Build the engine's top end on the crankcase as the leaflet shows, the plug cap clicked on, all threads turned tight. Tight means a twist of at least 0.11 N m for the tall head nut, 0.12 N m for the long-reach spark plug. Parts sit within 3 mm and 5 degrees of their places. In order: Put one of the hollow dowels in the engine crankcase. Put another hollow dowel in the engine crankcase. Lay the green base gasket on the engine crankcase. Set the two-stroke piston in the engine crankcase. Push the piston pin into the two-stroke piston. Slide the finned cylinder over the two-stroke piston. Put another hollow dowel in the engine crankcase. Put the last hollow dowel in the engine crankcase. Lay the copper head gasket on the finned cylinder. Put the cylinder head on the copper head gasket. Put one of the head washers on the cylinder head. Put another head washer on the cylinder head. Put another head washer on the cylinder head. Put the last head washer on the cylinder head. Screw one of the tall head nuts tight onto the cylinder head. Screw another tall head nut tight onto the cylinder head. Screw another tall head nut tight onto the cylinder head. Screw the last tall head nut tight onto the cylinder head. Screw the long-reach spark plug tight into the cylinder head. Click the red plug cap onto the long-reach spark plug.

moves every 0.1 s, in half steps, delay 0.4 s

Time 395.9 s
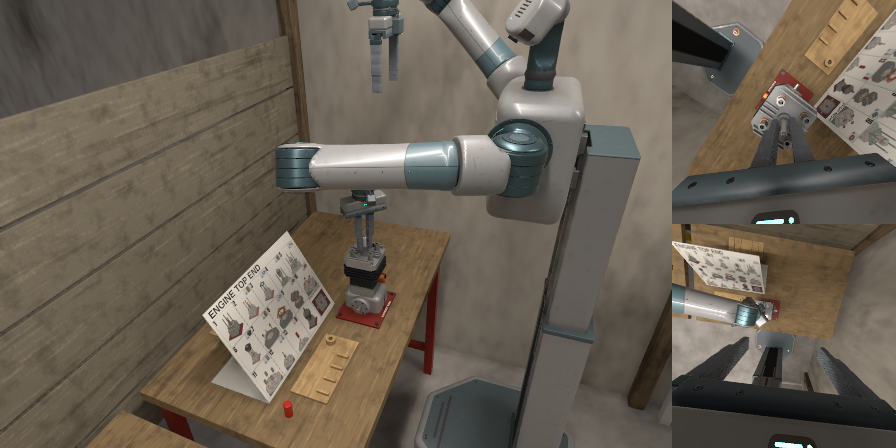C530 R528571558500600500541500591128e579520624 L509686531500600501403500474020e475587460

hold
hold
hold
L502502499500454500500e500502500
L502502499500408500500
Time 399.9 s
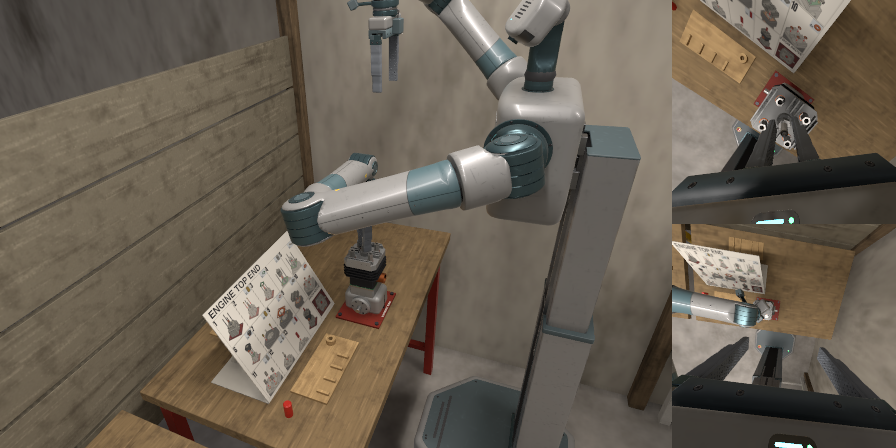C530 R528571558500600500541500591128e579520624 L509686531500600500466500594020e477613452

L502500499499544502500e497484503
L502500499499590502500
L502502499499628502500
L502502499500644500500
L502502499500650500500e495464511
L502500499500652500500
L502500499499654502500
L502502499499654502500
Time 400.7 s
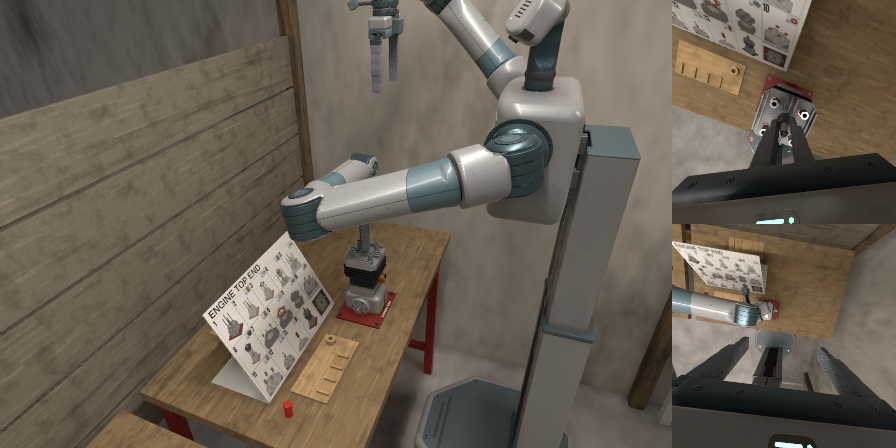C530 R528571558500600500541500591128e579520624 L509686531500600500500500600020e477611453

L502502499499654502500e497468512
L502502499500654500500
L502502499498654499500
L502502499498654501500
L502502499499654502500e499470512
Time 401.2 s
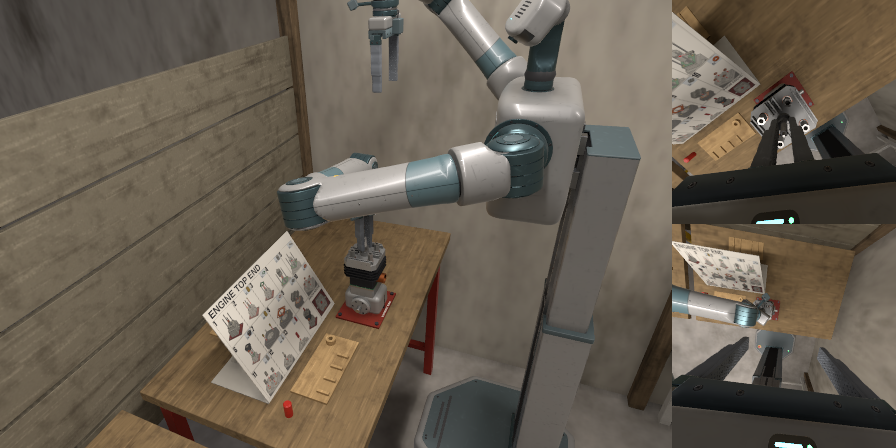C530 R528571558500600500541500591128e579520624 L509686531500600500584500554020e476605454

L502502499499654502500
L502502499500654500500
L502502499500654500500
L502502499499652502500e499472510
L502502499499652502500
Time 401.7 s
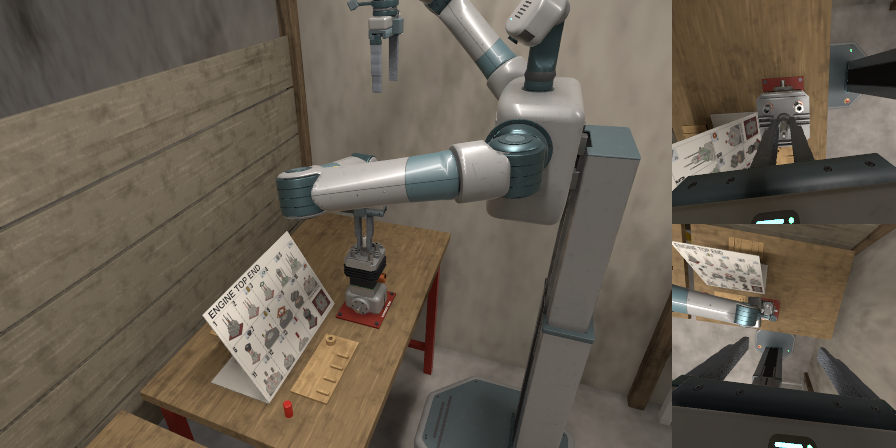C530 R528571558500600500541500591128e579520624 L509686531500600500590500457020e475599456

L502502499499654502500
L502502499499654502500
L502502499498654501500e500472515
L502502499498654501500
L502502499498654501500
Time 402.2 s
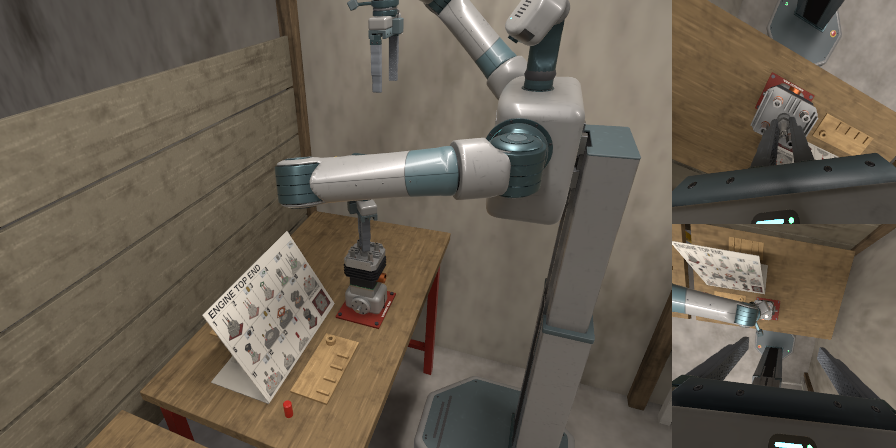C530 R528571558500600500541500591128e579520624 L509686531500600500511500401020e475594457

L502502499498654501500
L502502499499654502500e501472511
L502502499500646500500
L502500499500608500500
L502500499499564502510
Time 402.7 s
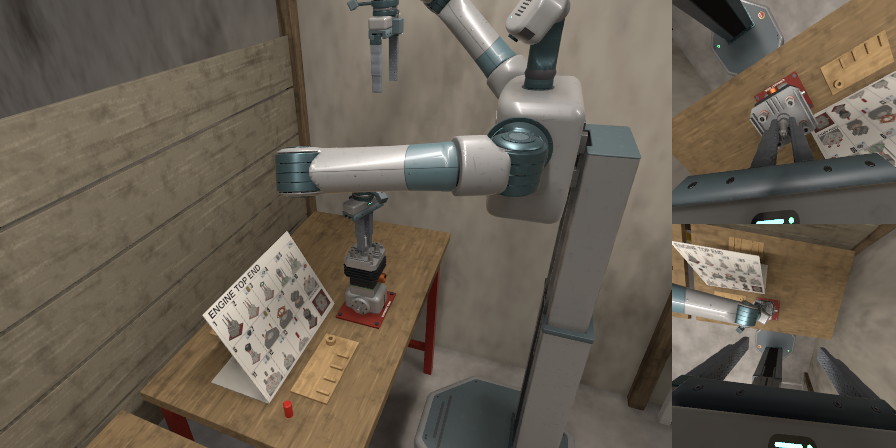C530 R528571558500600500541500591128e578520625 L509686531500600500421500438020e475589459

hold
hold
hold
hold
L500502500500500500500
